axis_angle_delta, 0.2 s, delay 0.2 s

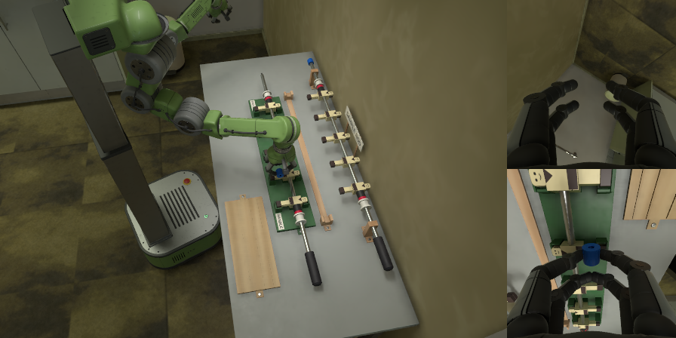R 368 -450 102, 4 12 -99, -95 33 0, 18, tips 19 -17 145, 18 17 146, -18 5 141, -18 -4 141. L 600 488 101, 35 51 -79, -91 0 -40, 41, tips 18 28 147, 18 -28 147, -18 -28 146, -18 28 147. Base. Camera -82 -1095 1231, 27 50 -82, 87 -49 -1

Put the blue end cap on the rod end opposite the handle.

right position: 7.2 10.3 -0.1; rotation: 0.83 -0.55 -0.09 0.6; gripper: 0.3; thumb: 0.0 3.3 -1.9; index: 0.0 -4.5 -3.1; middle: 0.0 -3.0 -2.1; ring: 0.0 3.0 -2.1
left position: 0.0 0.0 0.0; gripper: 4.1; thumb: 0.0 0.0 0.0; index: 0.0 0.0 0.0; middle: 0.0 0.0 0.0; ring: 0.0 0.0 0.0
base: 0.0 0.0 0.0
